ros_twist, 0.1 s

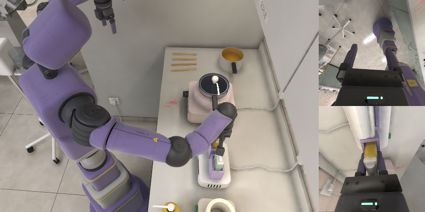R 390 -345 160, -1 0 -100, -71 70 1, 24. L 358 280 355, 0 0 -100, 0 -100 0, 68. Camera -29 -554 946, 37 48 -80, 76 -64 -4

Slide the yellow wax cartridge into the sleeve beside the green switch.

right_twist: {linear: {x: -0.007, y: 0.006, z: -0.002}, angular: {x: 0.00, y: 0.00, z: 0.00}}
right_gripper: {position: 0.044}
left_twist: {linear: {x: -0.003, y: 0.005, z: -0.001}, angular: {x: 0.00, y: 0.00, z: 0.00}}
left_gripper: {position: 0.068}
